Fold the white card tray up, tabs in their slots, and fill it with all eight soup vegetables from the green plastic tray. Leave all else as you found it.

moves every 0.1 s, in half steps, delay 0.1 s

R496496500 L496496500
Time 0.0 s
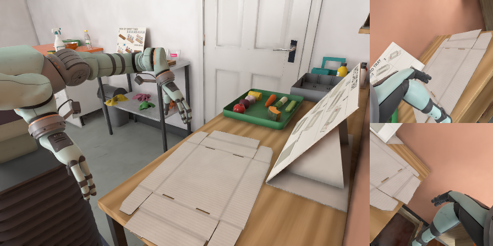C528 R440585342500600500571500430080t513490603i518589604m503590605e374513309 L488587423500600500429500570080t513510603i518411604m503411605e443557505

B499503501
R498498500 B497511503
L500498504 B493521505
B490531507
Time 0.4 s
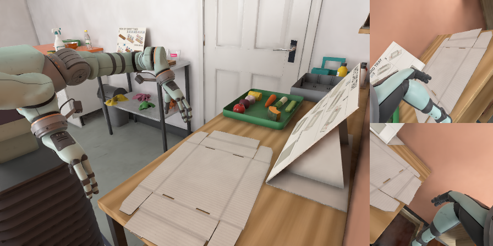C528 R442585346500600501572501430080t513490603i518589604m503590605e377513314 L490586427500600501428500570080t513510603i518411604m503411605e444557511

B487541509
B484549512
B482555513
B481559514
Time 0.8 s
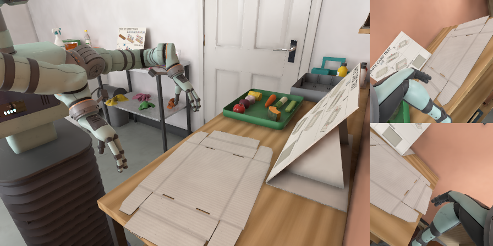C528 R455585370500600500574500433080t513490603i518589604m503590605e390513335 L500587452500600500426500567080t513510603i518411604m503411605e450557533

B480561515
B480561515
B480561515
B481558514
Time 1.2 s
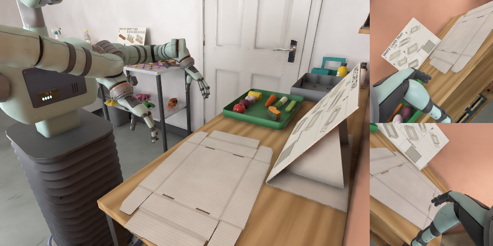C528 R469585401500600500577500436080t513490603i518589604m503590605e406513362 L510587485500600500423500564080t513510603i518411604m503411605e457557564

B483552512
B485545511
B488538509
B491529507
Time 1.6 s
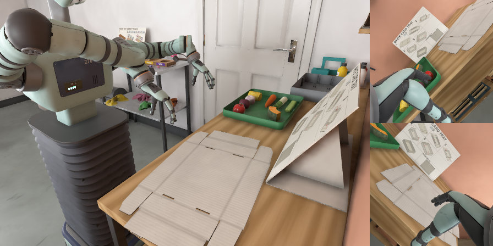C528 R479585425500600500579500439080t513490603i518589604m503590605e417513383 L517587510500600500421500561080t513510603i518411604m503411605e462557586

B494518505
B497508502
hold
hold
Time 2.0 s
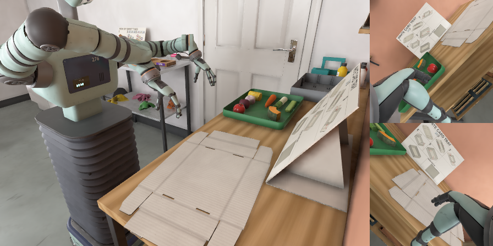C528 R481585430500600500580500440080t513490603i518589604m503590605e419513388 L518587516500600500420500561080t513510603i518411604m503411605e463557592

hold
hold
hold
hold
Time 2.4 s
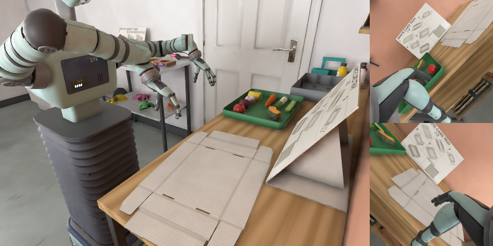C528 R481585430500600500580500440080t513490603i518589604m503590605e420513389 L518587516500600500420500561080t513510603i518411604m503411605e462557592

hold
hold
Rt503501501i500502499
Rt526517502i501508496m500506499
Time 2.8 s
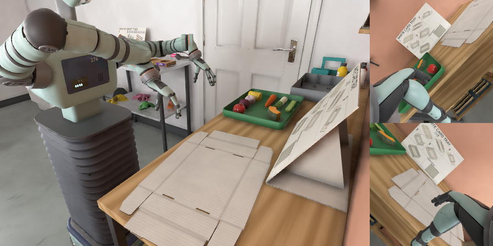C528 R481585430500600500580500440080t513490603i518589604m503590605e419513389 L518587516500600500420500561080t513510603i518411604m503411605e462557592

Rt547543492i503522487m500515496
Rt546566475i504528481m500529488
Rt517575462i504524481m500528486
Rt490560466i502513488
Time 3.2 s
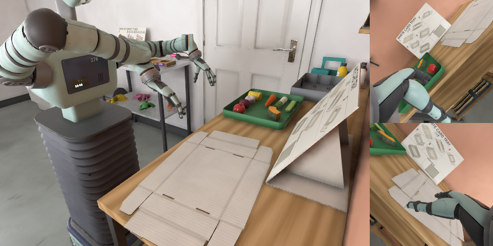C528 R481585430500600500580500440051t567552583i521614589m503617596e420513389 L518587516500600500420500561080t513510603i518411604m503411605e462557592

Rm500510492
Rt489511495i500502497m500506495
Rt496502500i499489506m500497502
Rt501498501i498469510m501475512
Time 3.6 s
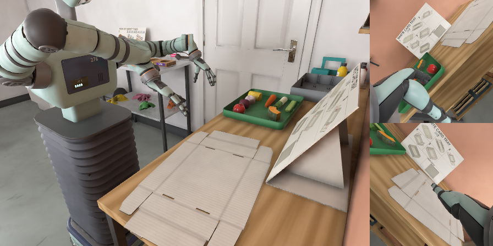C528 R481585430500600500580500440024t551584565i522616587m503626589e419513389 L518587516500600500420500561080t513510603i518411604m503411605e462557592

Rt501498502i498459505m501455510
Rt503497502i499464495m501453500
Rm500470494
hold
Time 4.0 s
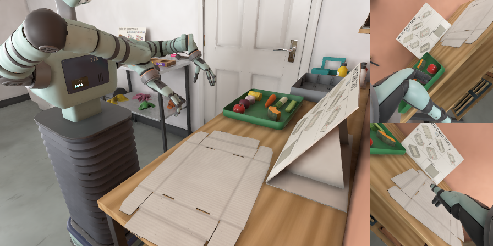C528 R481585430500600500580500440000t553582567i520570589m504574596e419513389 L518587516500600500420500561080t513510603i518411604m503411605e462557592

Rm500496498
hold
Rt500499500
R495500505506502501500
R492504513516504502500e500508496
